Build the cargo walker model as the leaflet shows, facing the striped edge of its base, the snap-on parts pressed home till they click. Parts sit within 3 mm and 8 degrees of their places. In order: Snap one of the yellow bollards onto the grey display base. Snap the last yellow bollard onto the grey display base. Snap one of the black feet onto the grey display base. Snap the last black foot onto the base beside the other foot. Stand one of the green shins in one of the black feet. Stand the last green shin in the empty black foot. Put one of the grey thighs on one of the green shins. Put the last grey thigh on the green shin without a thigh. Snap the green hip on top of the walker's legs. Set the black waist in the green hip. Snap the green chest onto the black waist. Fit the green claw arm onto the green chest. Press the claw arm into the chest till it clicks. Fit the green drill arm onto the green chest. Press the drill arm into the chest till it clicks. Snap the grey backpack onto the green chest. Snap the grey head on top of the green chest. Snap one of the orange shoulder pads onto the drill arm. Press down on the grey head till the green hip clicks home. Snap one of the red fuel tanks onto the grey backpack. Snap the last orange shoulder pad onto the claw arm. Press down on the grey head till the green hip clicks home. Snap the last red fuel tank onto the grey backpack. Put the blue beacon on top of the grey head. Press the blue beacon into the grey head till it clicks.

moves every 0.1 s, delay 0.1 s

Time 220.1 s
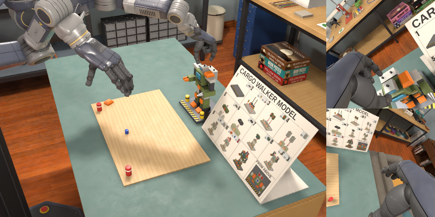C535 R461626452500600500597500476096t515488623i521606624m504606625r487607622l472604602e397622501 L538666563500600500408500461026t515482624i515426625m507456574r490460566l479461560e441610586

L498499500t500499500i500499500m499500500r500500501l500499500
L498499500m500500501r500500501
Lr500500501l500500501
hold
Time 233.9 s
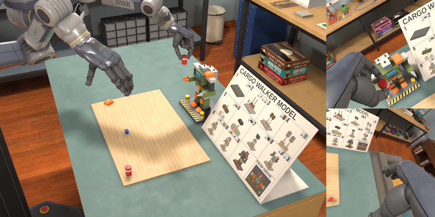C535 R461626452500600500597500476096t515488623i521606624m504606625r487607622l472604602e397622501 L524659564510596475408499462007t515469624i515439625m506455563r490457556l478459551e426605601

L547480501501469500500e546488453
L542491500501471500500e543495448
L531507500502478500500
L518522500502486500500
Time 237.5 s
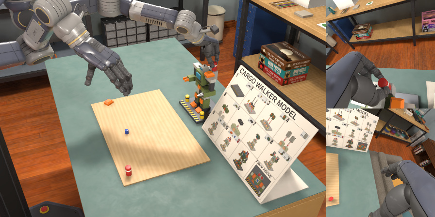C535 R461626452500600500597500476096t515488623i521606624m504606625r487607622l472604602e397622501 L548671564522596485440501420005t517467624i515438625m507455564r490457557l478459551e446612577

L497511500
L497511501
hold
hold
L497507500500500501500t501481493i504520492
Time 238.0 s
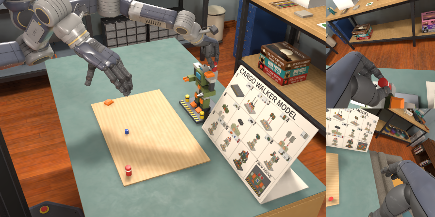C535 R461626452500600500597500476096t515488623i521606624m504606625r487607622l472604602e397622501 L548671564523596485440501420005t518467624i515439625m507455563r490457556l478459551e446612577

L497504500500500500500t499500500i500501500
L498503500t500502500i500499500
L498502500t499502500i498498500
L498496499t499502500i499497500
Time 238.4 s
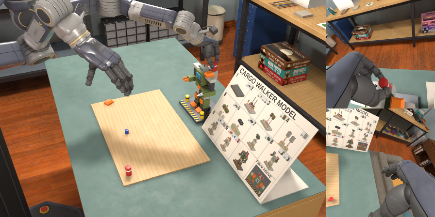C535 R461626452500600500597500476096t515488623i521606624m504606625r487607622l472604602e397622501 L548672565523596485440501420009t518470624i516437625m507455563r490457556l478459551e446612578

L497487499t499506500i500493500m500500502r500501502l500501501
L498473499t498507500i500494500m500503504r500502505l500501504
L498464499t498505500m500501507r500501504l500501503
L498469499m500500506r500503504l501501506e501485498
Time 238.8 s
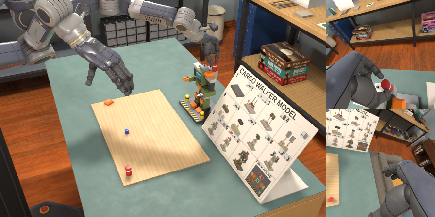C535 R461626452500600500597500476096t515488623i521606624m504606625r487607622l472604602e397622501 L548664565523596485440501420017t517476624i515431625m507457565r490458559l478460554e445608579

L498480499t499500500m500500506r500502504e500488498
L499489499m500500505l501501504
L499496499m500500502l500500502
Lm500499502r500500502l500500501
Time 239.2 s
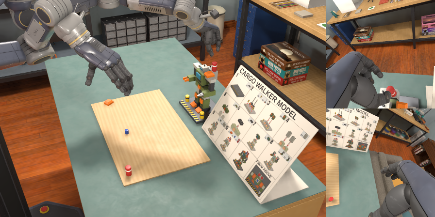C535 R461626452500600500597500476096t515488623i521606624m504606625r487607622l472604602e397622501 L548657565523596485440501420018t516477624i515430625m507457573r490460564l479461559e445604579

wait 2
Lr500499501
Lt499500500
Lt499503501i499495501
Lt499514502i499483502
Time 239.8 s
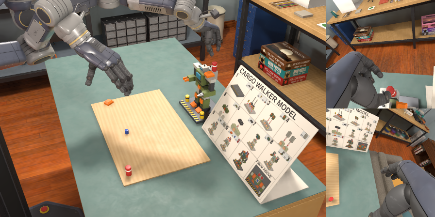C535 R461626452500600500597500476096t515488623i521606624m504606625r487607622l472604602e397622501 L548657564523596485440501420020t515478624i515429626m507456574r490460566l479461559e445604579

Lt500526501i500472500
Lt501530498i501473497
Lt500522497i501482496
Lt500512497
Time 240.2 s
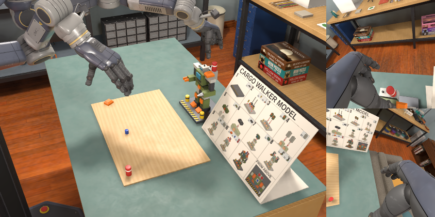C535 R461626452500600500597500476096t515488623i521606624m504606625r487607622l472604602e397622501 L548657564523596485440501420066t515508624i515398625m507456574r490460566l479461559e445604579

Li500496499
hold
Lt500498501i500502501
L496498499t500486502i500516502
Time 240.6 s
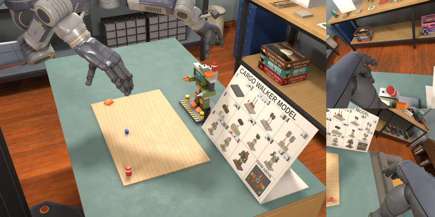C535 R461626452500600500597500476096t515488623i521606624m504606625r487607622l472604602e397622501 L548657564523596485440501420072t515512623i515394624m507456574r490460566l479461559e445604579

L493498499t500484500i500514501
L485503500502500502500t500487498i500512499
L473512502503500504500t500491493i500511487
L463519503503500505500t501490486i501512483
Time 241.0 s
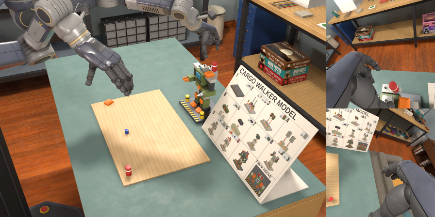C535 R461626452500600500597500476096t515488623i521606624m504606625r487607622l472604602e397622501 L541659565520597487440502420045t515494622i515414622m507456574r490460566l479461559e442604583

L456524503504500505500t501490491i500506494e484502522
L452526503504500506500t500493497i500503500m500500498r500500499l500500499e483500521
L451526503504500507500t500498495i500501497m499500500r499500500l500500501e485503518
L452526503504501507500t500497496i501504496l501500500e485502516
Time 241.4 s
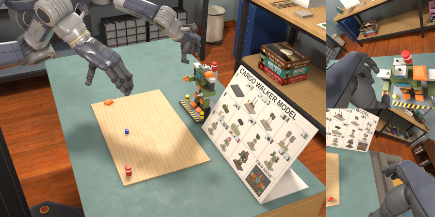C535 R461626452500600500597500476096t515488623i521606624m504606625r487607622l472604602e397622501 L521671567511599493440501420030t516484613i515422613m506456573r490460565l479461559e435605593

L452526503505501507500t500501495i500499495m500500501r500500501l500500501
L452526503505500507500t500499500i500501500r501500500l500500499
L452526503504500506500t500495499i500505498m500500497r500500497l500500497e488505511
L452527503504500507500t500501499i500499499m500500501r500501500l501500500e490505509
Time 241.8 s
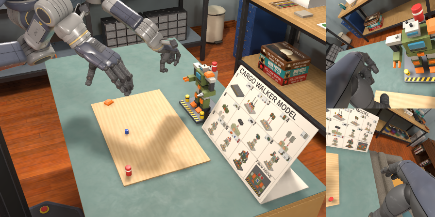C535 R461626452500600500597500476096t515488623i521606624m504606625r487607622l472604602e397622501 L499683569502600500439501420028t516483609i516424609m506456573r490460565l478461559e428607600

L452526503505500507500m500500501r500500501e491508508
L452527503505500506500r500500502l500500502e492509507
L452527503504500506500e492509506
L453526503504500507500
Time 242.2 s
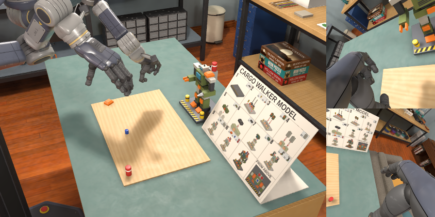C535 R461626452500600500597500476096t515488623i521606624m504606625r487607622l472604602e397622501 L478696571493599507439501421031t516485608i516421608m506456574r490460566l479461560e424610603

L452526504504500507500
L452527504505500507500e495513503
L452527503505500506500e497514501
L453527502505501506500e497516501
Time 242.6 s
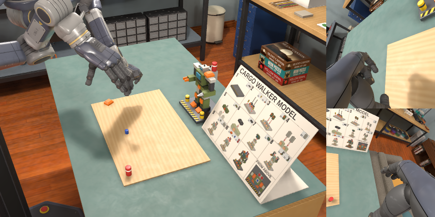C535 R461626452500600500597500476096t515488623i521606624m504606625r487607622l472604602e397622501 L456708573483598514439501421031t516485608i516421608m506456574r490460566l479461560e421616605

L453526503505500507500e497518500
L457523503504500506500e490523502
L464520502503500505500e484527503
L475514501502500503500e489518502
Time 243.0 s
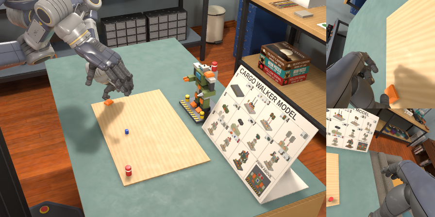C535 R461626452500600500597500476096t515488623i521606624m504606625r487607622l472604602e397622501 L437719575475595520439500421031t516485608i516421608m506456574r490460566l479461560e416627606

L486507501502500502500e497508500
L494502500501500501500
hold
hold
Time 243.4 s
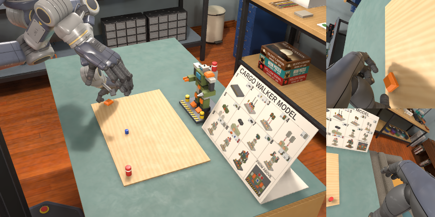C535 R461626452500600500597500476096t515488623i521606624m504606625r487607622l472604602e397622501 L434721576473594521439500421031t516485608i516421608m506456574r490460566l479461560e415629606

hold
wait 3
L500500499
hold
hold
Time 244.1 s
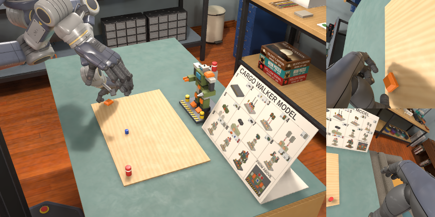C535 R461626452500600500597500476096t515488623i521606624m504606625r487607622l472604602e397622501 L434721576473594521439500421031t516485608i516421608m506456574r490460566l479461560e416629605

Lt500499499i500501499
L498502500t500498500i500502500
L498506500t500495500i500505499m500500498r500500498l500500498
L499512499t500500499i500500499m500501500r499500500l501500500
L499516499t500501500i500499500r500500501
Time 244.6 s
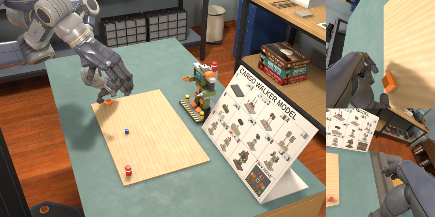C535 R461626452500600500597500476096t515488623i521606624m504606625r487607622l472604602e397622501 L434723576473594521439500421027t516482607i516425608m506456573r490460565l478461559e416631605

L499513499t500502500m500500501r500500501l500500501
L499507500e495509499
hold
hold
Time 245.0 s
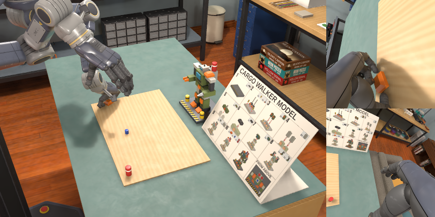C535 R461626452500600500597500476096t515488623i521606624m504606625r487607622l472604602e397622501 L434728576473594521439500421029t516484607i516423607m506456574r490460566l478461560e414634604

Li500499500
hold
Lt501495499i500504500
Lt501494500
hold
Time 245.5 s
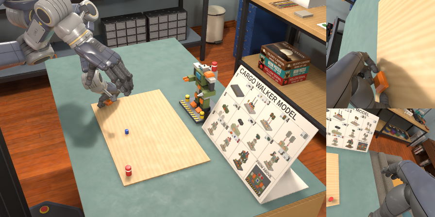C535 R461626452500600500597500476096t515488623i521606624m504606625r487607622l472604602e397622501 L434728576473594521439500421026t516481607i516424607m506456574r490460566l478461560e414634604

Li501504501
Li500504501
Li500504501
Lt500504500i501505501
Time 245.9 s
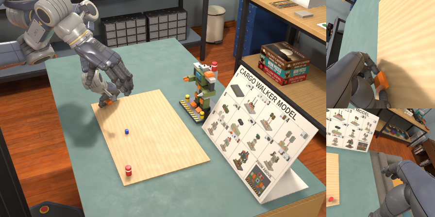C535 R461626452500600500597500476096t515488623i521606624m504606625r487607622l472604602e397622501 L434728576473594521439501421020t516477607i517428607m506456574r490460566l478461560e414634604

hold
Li501505501
Li501505501
hold
